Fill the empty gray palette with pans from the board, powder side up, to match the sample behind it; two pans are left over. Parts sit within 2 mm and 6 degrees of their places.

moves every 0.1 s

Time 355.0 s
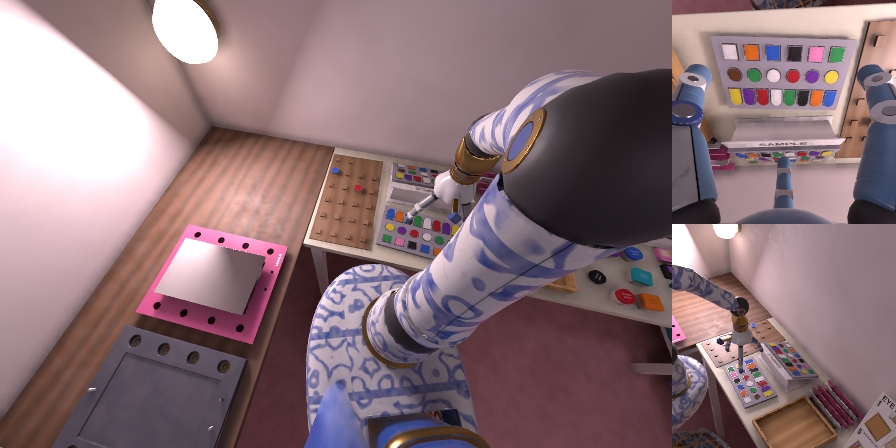C561 R567638337500600500431500572142t500418647i571541646m429541647e539528276

hold
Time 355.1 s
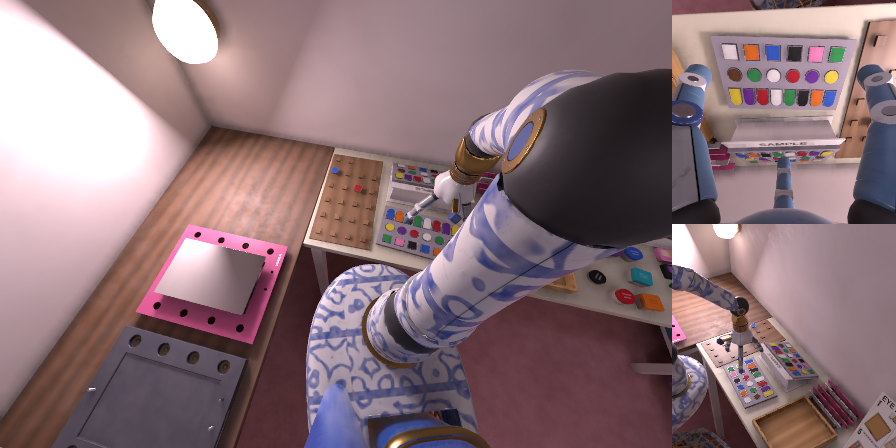C561 R567638337500600500431500572142t500418647i571541646m429541647e539528276

done
